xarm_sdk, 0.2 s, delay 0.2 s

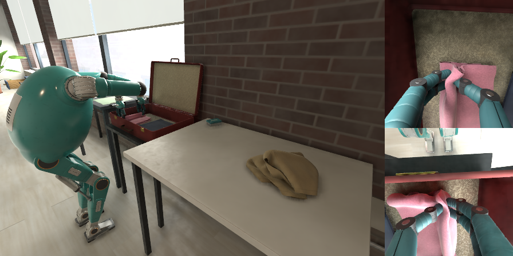R 400 88 54, 0 1 -100, -1 100 1, 4, tips 0 -18 144, 12 2 146, -12 3 146. L 583 85 51, 0 0 -100, 0 -100 0, 3, tips 0 15 144, 12 -3 147, -12 -8 145. Base. Camera -249 -1290 552, 68 63 -38, 68 -73 0
right.set_servo_cartesian([400.0, 88.0, 54.1, 179.6, -0.2, -179.5])
right.set_gripper_position(25)
right.move_thumb(0.0, -18.1, 144.5)
right.move_index(11.5, 2.4, 145.5)
right.move_middle(-11.5, 3.0, 146.4)
left.set_servo_cartesian([583.5, 85.5, 51.1, -179.8, 0.1, -0.1])
left.set_gripper_position(22)
left.move_thumb(0.0, 14.8, 144.1)
left.move_index(11.5, -3.3, 146.6)
left.move_middle(-11.5, -7.8, 145.1)
base.move(0.0, 0.0, 0.0)

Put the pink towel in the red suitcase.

right.set_servo_cartesian([399.5, 91.8, 51.2, 177.5, -0.1, -179.5])
right.set_gripper_position(0)
right.move_thumb(0.0, 2.6, 135.1)
right.move_index(11.5, -12.2, 137.3)
right.move_middle(-11.5, -13.8, 137.2)
left.set_servo_cartesian([585.0, 89.6, 50.2, -177.7, 0.0, 0.4])
left.set_gripper_position(3)
left.move_thumb(0.0, -3.6, 135.6)
left.move_index(11.5, 14.0, 137.7)
left.move_middle(-11.5, 4.5, 139.3)
